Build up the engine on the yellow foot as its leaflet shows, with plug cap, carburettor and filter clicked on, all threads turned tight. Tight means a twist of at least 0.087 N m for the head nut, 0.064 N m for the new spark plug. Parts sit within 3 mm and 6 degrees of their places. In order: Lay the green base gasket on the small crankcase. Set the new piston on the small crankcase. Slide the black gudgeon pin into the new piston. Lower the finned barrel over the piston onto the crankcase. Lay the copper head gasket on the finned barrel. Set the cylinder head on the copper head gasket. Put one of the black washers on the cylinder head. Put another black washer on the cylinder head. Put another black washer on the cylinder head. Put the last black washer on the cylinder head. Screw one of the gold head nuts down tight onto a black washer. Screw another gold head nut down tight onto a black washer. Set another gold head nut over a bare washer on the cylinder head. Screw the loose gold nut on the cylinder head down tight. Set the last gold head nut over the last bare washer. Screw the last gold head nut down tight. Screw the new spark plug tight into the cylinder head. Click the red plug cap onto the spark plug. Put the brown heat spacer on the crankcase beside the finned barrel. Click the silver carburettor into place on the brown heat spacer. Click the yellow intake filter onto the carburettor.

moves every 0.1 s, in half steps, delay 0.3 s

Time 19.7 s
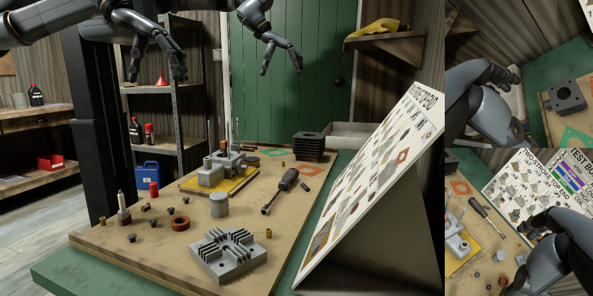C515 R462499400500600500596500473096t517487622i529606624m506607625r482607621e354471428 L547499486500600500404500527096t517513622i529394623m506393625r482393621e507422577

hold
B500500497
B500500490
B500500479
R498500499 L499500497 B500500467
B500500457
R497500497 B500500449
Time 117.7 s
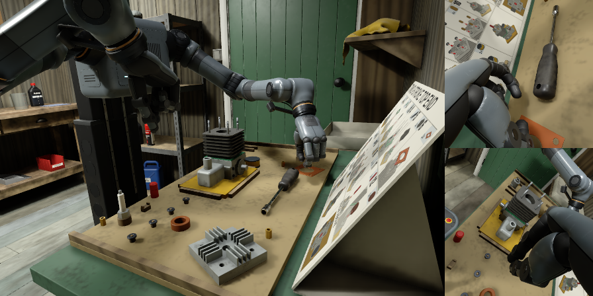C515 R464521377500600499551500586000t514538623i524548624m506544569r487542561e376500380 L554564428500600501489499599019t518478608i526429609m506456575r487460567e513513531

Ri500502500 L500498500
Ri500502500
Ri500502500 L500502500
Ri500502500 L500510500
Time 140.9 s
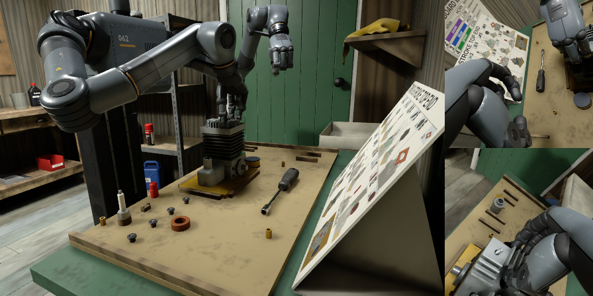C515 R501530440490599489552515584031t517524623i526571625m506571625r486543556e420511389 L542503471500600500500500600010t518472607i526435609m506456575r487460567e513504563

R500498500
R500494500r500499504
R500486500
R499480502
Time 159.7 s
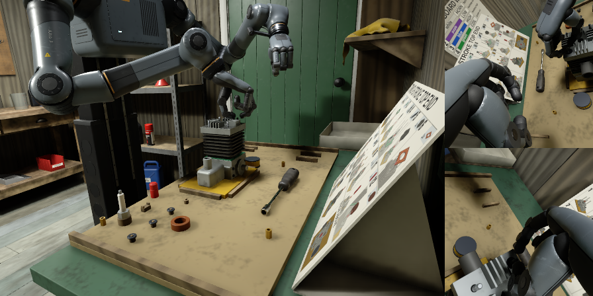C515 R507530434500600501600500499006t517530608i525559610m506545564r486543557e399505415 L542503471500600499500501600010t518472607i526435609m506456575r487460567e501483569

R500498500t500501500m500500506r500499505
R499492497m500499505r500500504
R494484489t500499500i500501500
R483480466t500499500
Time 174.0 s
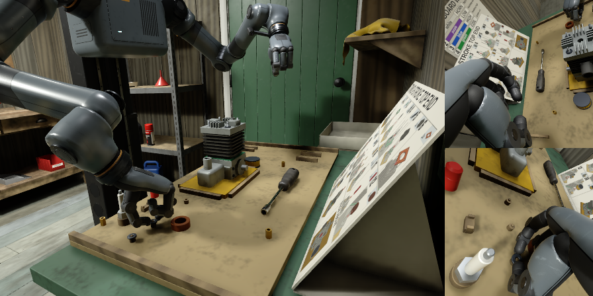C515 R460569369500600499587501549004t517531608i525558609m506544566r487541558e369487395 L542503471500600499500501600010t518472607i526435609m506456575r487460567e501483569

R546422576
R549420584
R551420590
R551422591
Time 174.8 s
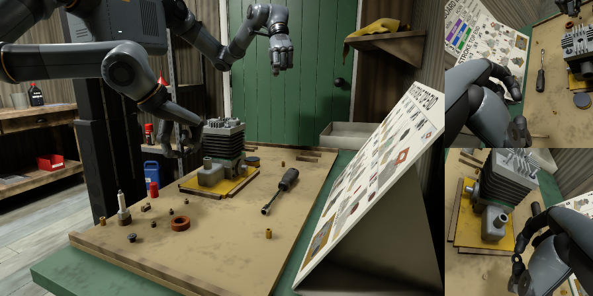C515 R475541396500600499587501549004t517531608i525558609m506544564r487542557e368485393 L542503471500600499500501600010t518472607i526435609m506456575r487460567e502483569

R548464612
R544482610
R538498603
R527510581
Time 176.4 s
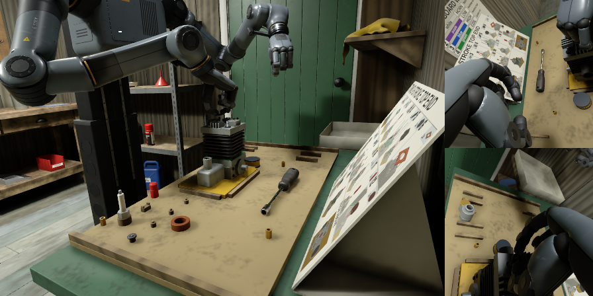C515 R495529442497600502587502549004t517531608i525558609m506544564r487542557e394497401 L542503471500600499500501600010t518472607i526435609m506456575r487460567e501483569

hold
hold
hold
Rt501503499i500496498r500501500
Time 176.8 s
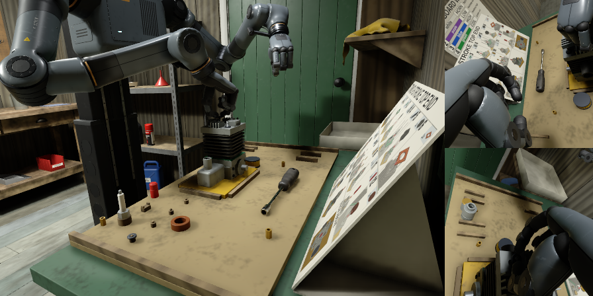C515 R495530442496600502587503549004t517531608i525558609m506544564r487542557e394498401 L542503471500600499500501600010t518472607i526435609m506456575r487460567e501483569

Rt500501500i500499500r500500499
Rt500499500i500501500r500499500
Rt500498500i500502500
Rt500497500i500503500
Rt500497500i500506500m500499505r500500504
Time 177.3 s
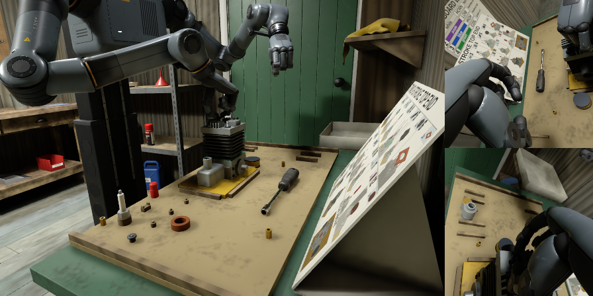C515 R495531442496600502587503549004t517531608i525558609m506544564r487542556e394498401 L542503471500600499500501600010t518472607i526435609m506456575r487460567e501483569

Rt500499500m500500506r500500507
Rm500501507r500500507
R498496499m500500506r500499505
R497490497r500499503
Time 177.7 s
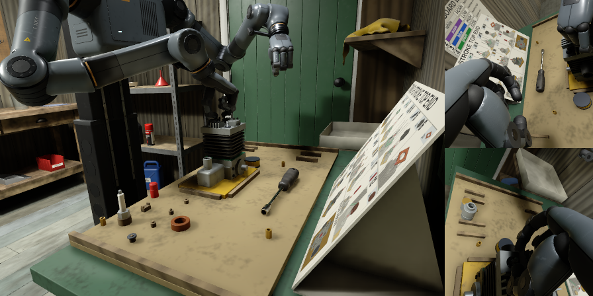C515 R495531442496600502587503549009t517528608i525563609m506543567r487541559e394498401 L542503471500600499500501600010t518472607i526435609m506456575r487460567e501483569

R489486482t500499500i500501500m500500503r500500502e486498496
R475482458
R460486433r500500501
R449492410
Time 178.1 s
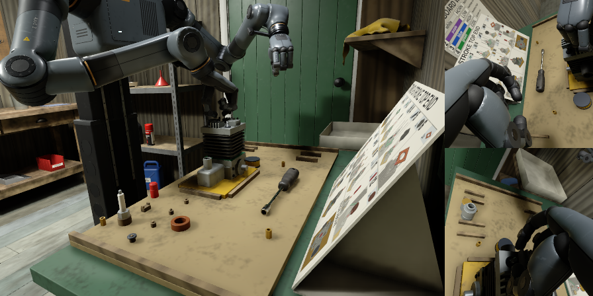C515 R495529442496600502587502549009t517528608i526564609m506543574r487540566e394497401 L542503471500600499500501600010t518472607i526435609m506456575r487460567e501483569

R442506396500502500500
R441520394500508500500
R445534395500514500500
R448544397498522499500e431480510
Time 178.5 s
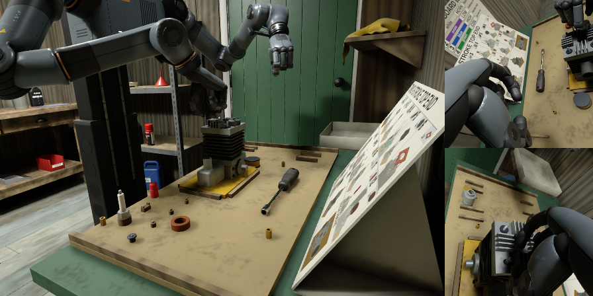C515 R486527426496600502587502549011t517527608i526565609m506544575r487540567e383493396 L542503471500600499500501600010t518472607i526435609m506456575r487460567e502483569

R450552398496530498500
R453558401496532500500
R455562402496532500500
R456566405496532498500
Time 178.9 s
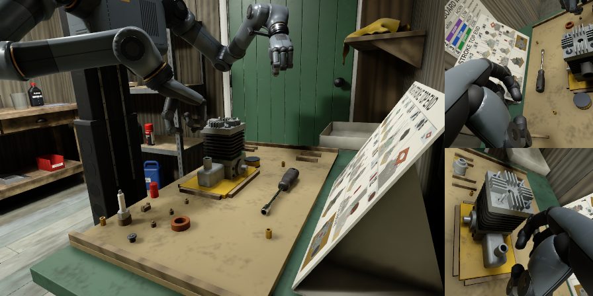C515 R473536401498600502594501534011t517527608i526565609m506544575r487540567e363486397 L542503471500600499500501600010t518472607i526435609m506456575r487460567e502484569

R455568407499532497500
R457568408498528499500
R457566408496522498500
R458562410498514499500
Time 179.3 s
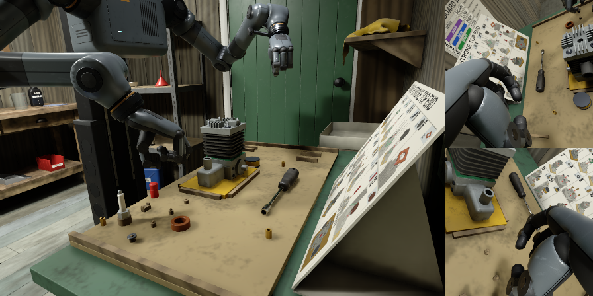C515 R464548382499600501599501514011t517527608i526565609m506544575r487540567e358485400 L542503471500600499500501600010t518472607i526435609m506456575r487460567e502484569

R464550424498506499500
R475532444498502499500
R486516469
R494506489
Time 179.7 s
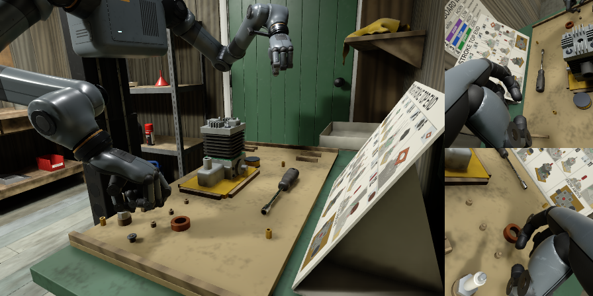C515 R454563361500600500600500500011t517527608i526565609m506544575r487540567e357485400 L542503471500600499500501600010t518472607i526435609m506456575r487460567e502484569

R499500497
hold
hold
R500510500
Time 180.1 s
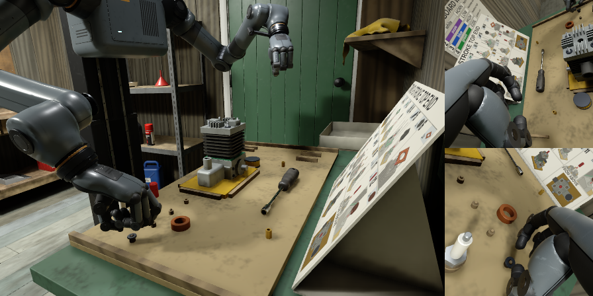C515 R452565357500600500600500500011t517527608i526565609m506544575r487540567e358485399 L542503471500600499500501600010t518472607i526435609m506456575r487460567e502484569

R501518503
R501520503
R502518501
hold
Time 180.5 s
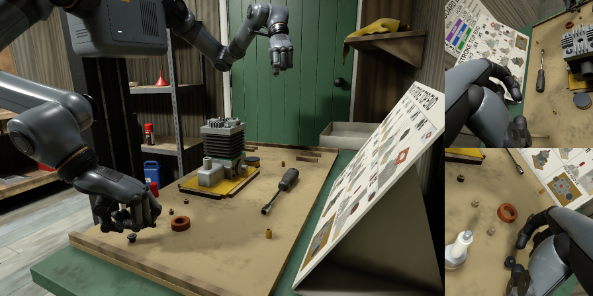C515 R452567357500600500600500500011t517527608i526565609m506544575r487540567e359486399 L542503471500600499500501600010t518472607i526435609m506456575r487460567e502484569

R500504500
hold
Rt500505500i499495500
hold
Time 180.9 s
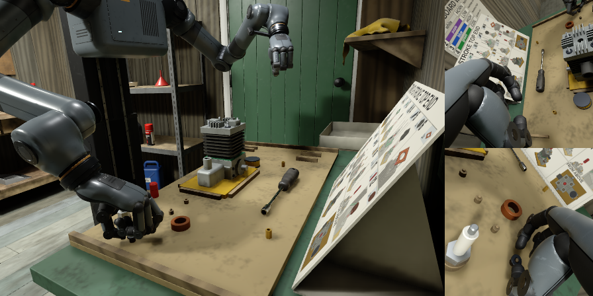C515 R452569357500600500600500500011t517527608i526565609m506544575r487540567e360487400 L542503471500600499500501600010t518472607i526435609m506456575r487460567e502483569

Ri499495500
Ri499495500
Rt500496500i499495500
Ri499495500
Rt501500499i500499499
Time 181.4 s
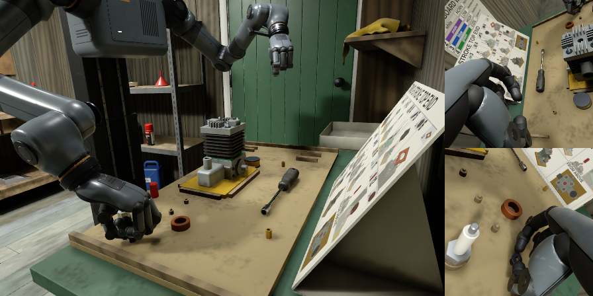C515 R452569357500600500600500500003t517532608i525559609m506544575r487540567e360487400 L542503471500600499500501600010t518472607i526435609m506456575r487460567e502483569

Rt501505499i500498498m500500499r500500499
Rt501507498i500496497m500500497r500500497
Rt501507498i500494497
Rm500500497r500500497
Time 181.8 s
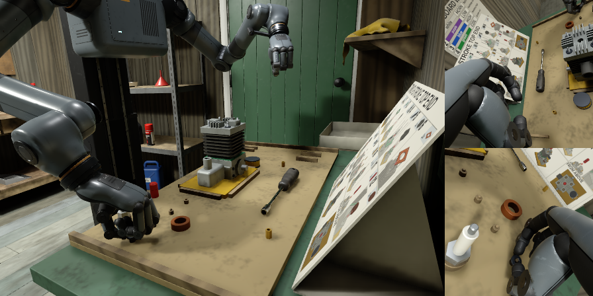C515 R453569357500600500600500500004t517530607i525556609m506544575r487540567e360487400 L542503471500600499500501600010t518472607i526435609m506456575r487460567e502483569

Rm500500497r500500497
Rt501507497m500500497r500500497
Rm500500497r500500497
hold
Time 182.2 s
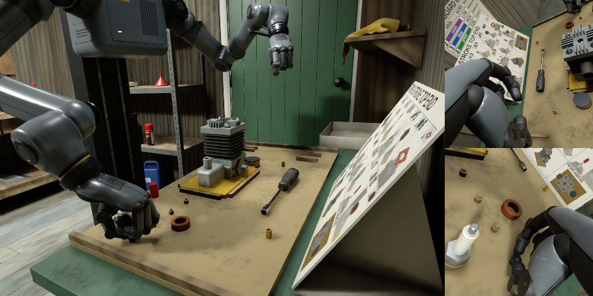C515 R452569357500600500600500500003t517530608i525556609m506544571r487540562e360487400 L542503471500600499500501600010t518472607i526435609m506456575r487460567e502483569

Rm500500497r500501497
hold
Rm500500497r500501498
hold
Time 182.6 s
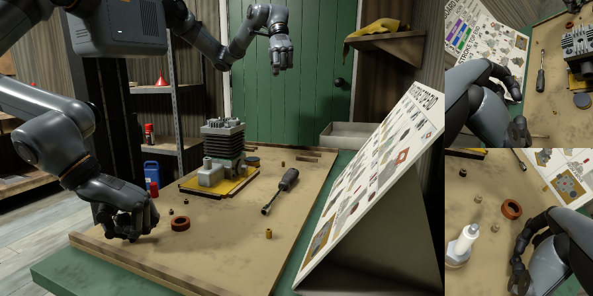C515 R452569357500600500600500500003t517531608i525556609m506544568r487540560e360487400 L542503471500600499500501600010t518472607i526435609m506456575r487460567e502484569

hold
Rm500501499r500501499
hold
hold
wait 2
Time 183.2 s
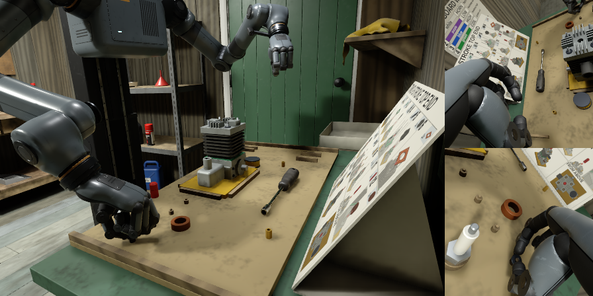C515 R452569357500600500600500500003t517531608i525556609m506545564r486542556e360487400 L542503471500600499500501600010t518472607i526435609m506456575r487460567e502483569

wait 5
R499494502
R502484505
R511470520
R522456543
R533446568500496500500e487504514
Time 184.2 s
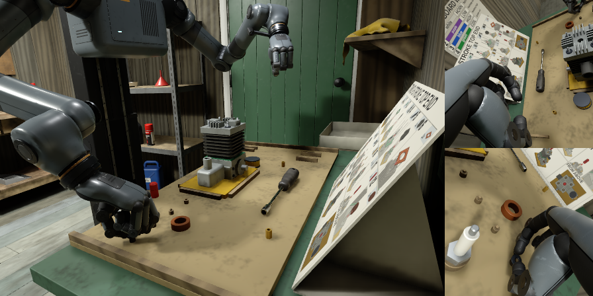C515 R452568357500600500600500500004t517531608i525556609m506545564r486542556e359486400 L542503471500600499500501600010t518472607i526435609m506456575r487460567e502484569

R542438585499490502500e492506514
R548434592500482500500
R549434595500478500500
R549434595502476501500
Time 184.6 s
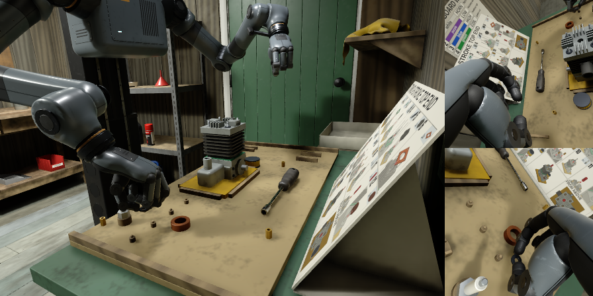C515 R459557370500600499600500503004t517531608i525556609m506545564r486542556e356486402 L542503471500600499500501600010t518472607i526435609m506456575r487460567e502483569

R549434595502476501500
R548434597500476500500
R549438599502474501500
R550446602503474499500
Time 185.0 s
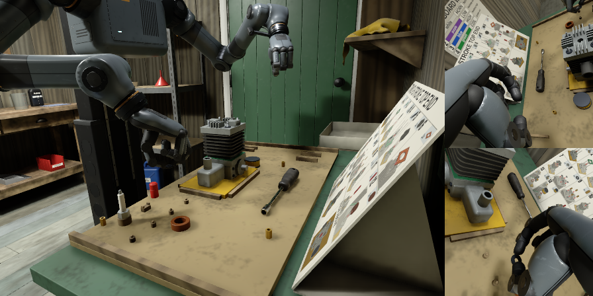C515 R468544388499600499598501518004t517531608i525556609m506545564r486542556e358486401 L542503471500600499500501600010t518472607i526435609m506456575r487460567e502483569

R551452605503476499500
R547466603500476500500
R546478596500478500500e570528506
R534488575501484498500
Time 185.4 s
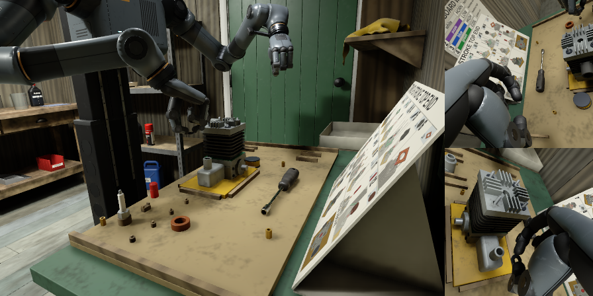C515 R479532410500600499593501536004t517531608i525556609m506545564r486542556e367489397 L542503471500600499500501600010t518472607i526435609m506456575r487460567e502483569

R521496549503490499500
R509500524
R501502507500498500500
R500500500
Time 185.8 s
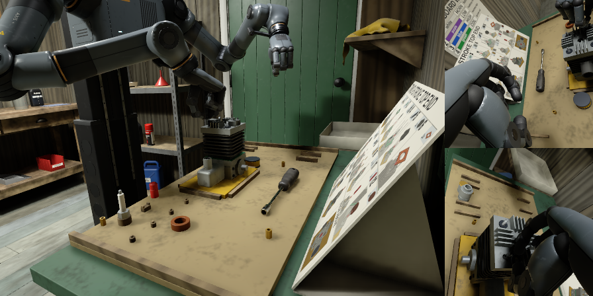C515 R488528428500600499588501548004t517531608i525556609m506545564r486542556e381494398 L542503472500600499500501600010t518472607i526435609m506456575r487460567e502483569

hold
R500500500502500501500
R501502498504500502500
R499502497505500504500
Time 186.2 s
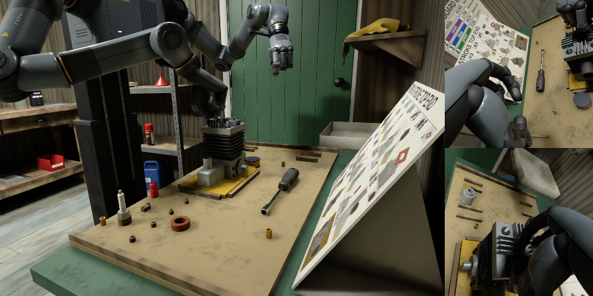C515 R488528430500600499587501550004t517531608i525556609m506545564r486542556e383495398 L542503471500600499500501600010t518472607i526435609m506456575r487460567e502483569

R499504497
R498508499502500501500
R500508500
R500508500
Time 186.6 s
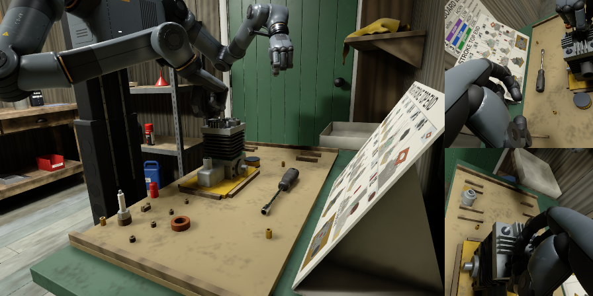C515 R488528430498600502587501550004t517531608i525556609m506545564r486542556e384494398 L542503471500600499500501600010t518472607i526435609m506456575r487460567e502483569

hold
hold
R500500500
hold
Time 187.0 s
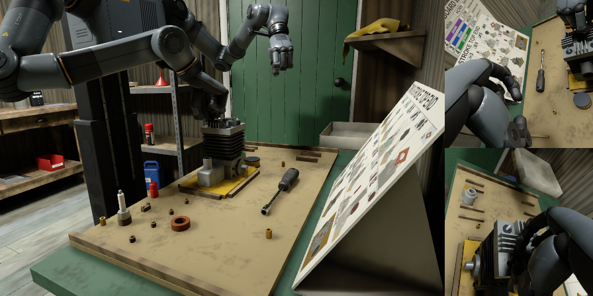C515 R488530430498600502587501550004t517531608i525556609m506545564r486542556e383495398 L542503471500600499500501600010t518472607i526435609m506456575r487460567e502483569

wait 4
Rt501505498i499496498
Rt500501500i500499500
Rt500499500i500501500
Rt500498500i500502500
Rt500497500i500503500
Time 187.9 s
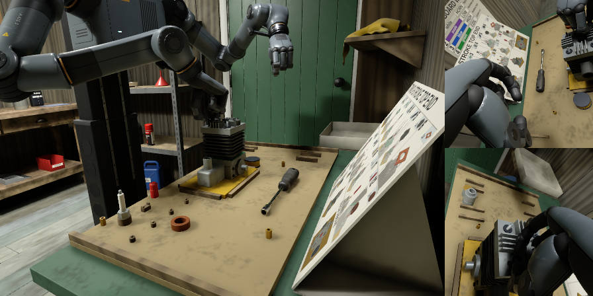C515 R488530430498600502587501550004t517531608i525556609m506545564r486542556e383495398 L542503471500600499500501600010t518472607i526435609m506456575r487460567e502483569

Rt500496500i501507500m500499505r500499504
Rt500499500m500498507r500499505
Rm500499507r500500506
R498498499m500500506r500499506 L498504499500498500500
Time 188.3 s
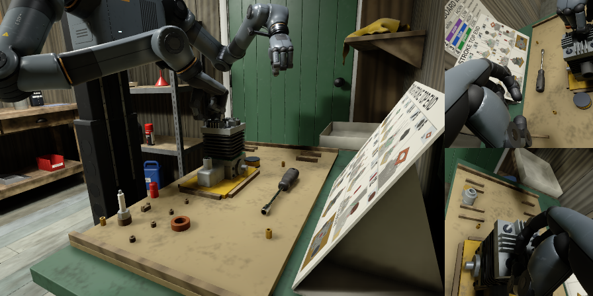C515 R488530430498600502587501550006t517529608i525558609m506545564r486542556e383495398 L542503471500600499500501600010t518472607i526435609m506456575r487460567e502483569

R499494497t500501500 L488518497500488500500t500497499i500503499m500500499r500500499
R496488489500498500500t500504500i499495500m500500503r500499503 L476538495500476500500t500499500i500501500r500500499
R485482471500492500500t500505500 L459566494500458500500t500496499i500504499m500500498r500500499
R473480448500484500500i499495500r500500501 L447588491500446500500t500501501i500500501m500500501r500500501
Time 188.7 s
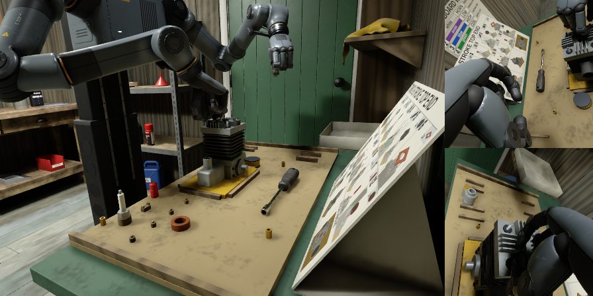C515 R488530430498600502587501550009t517528608i525564609m506543573r487541564e383494398 L541504471500600499498501600010t518472607i526435609m506456575r487460567e500484569

R463484422499478497500i500498499 L437598489500438500500i500499501m500500501r500500501
R458488404499474497500t500502500 L435600488501434498500e397568486
R453488395500472500500t500498499i500499499 L434604485501432498500
R453488397500472500500t501501499i500497499m500500498r500500499e476460476 L436604486501434498500
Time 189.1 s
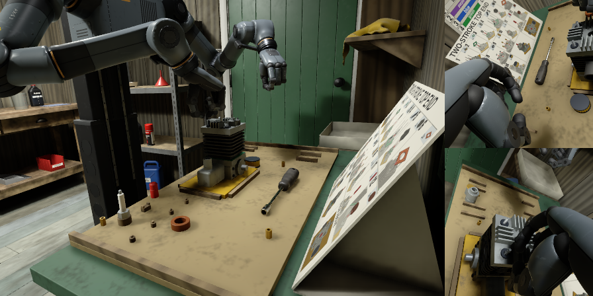C515 R485526424498600502584501555003t517532608i525559610m506543575r487540566e381491394 L534517470499600500471500596006t518470607i525438608m506456574r487460566e491491572

R454488398500472500500t500499500i500501500m500501500r500500501 L435606488501434498500
R454490398500470500500t500503500i500499500r500500499 L434606490501434498500
R457488401498472499500t500502501i500501501m500500501r500500501 L437602489501436498500
R461490412498476499500t500501500 L444590488501442498500e427514449
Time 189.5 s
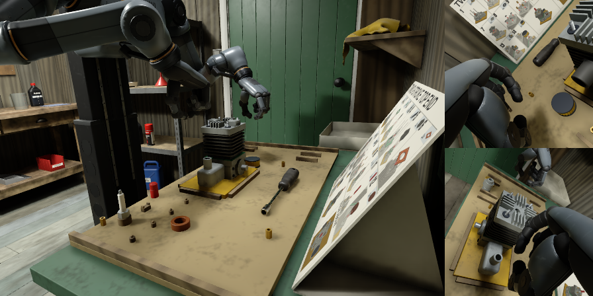C515 R476524403499600501571500570001t517533607i525557608m506543574r487540566e373481388 L521538467499600500429500571009t518472608i525436609m506456575r487460567e469504567

R470494436499482502500 L458566490501458498500t500499500e468506468
R483496459499488502500 L474542495500474500500e498502486
R495498482 L489520499500488500500e504500495
Le503500499
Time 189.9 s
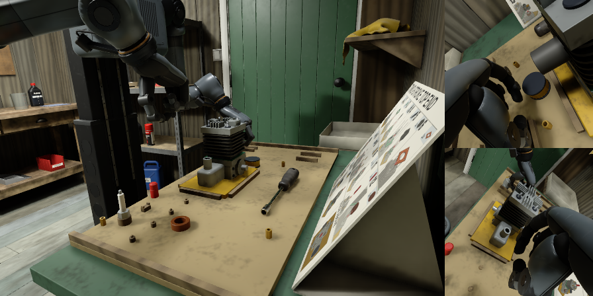C515 R466521382501600500555500583000t517535608i525557609m506544575r487540567e371474384 L508559465500600499405500532009t518472608i525436609m506456575r487460567e448510556

hold
hold
L500510500500504500500
L501520503500506500500
